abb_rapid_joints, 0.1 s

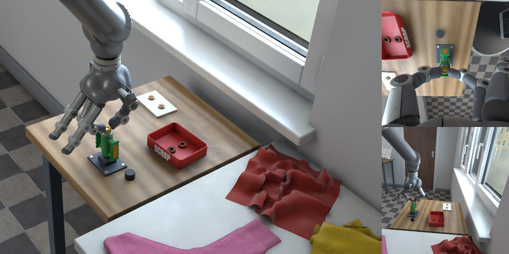R joints 33 23 22 118 -25 49 -168, 510 -116 111, 0 0 -100, -88 47 0, 10, tips 0 -19 158, 30 120 161, 0 14 160, -30 120 161. Torso joints 668. Base. Camera -487 -713 1007, 74 29 -60, 42 -91 8
MoveAbsJ [33.4,22.9,21.8,117.6,-25.4,48.6,-168.3], vmax, fine, tool0;
g_MoveTo 10.2;
Set_thumb [0.0,-19.2,158.1];
Set_index [30.3,119.8,161.4];
Set_middle [0.0,14.3,160.4];
Set_ring [-30.3,120.0,161.3];
Set_torso [668.1];
Set_base [0.0,0.0,0.0];

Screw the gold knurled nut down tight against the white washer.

MoveAbsJ [30.3,22.7,18.3,117.5,-23.2,48.4,-153.0], vmax, fine, tool0;
g_MoveTo 0.0;
Set_thumb [0.0,-9.3,152.3];
Set_index [30.3,111.8,167.4];
Set_middle [0.0,-0.6,151.1];
Set_ring [-30.3,111.3,167.4];
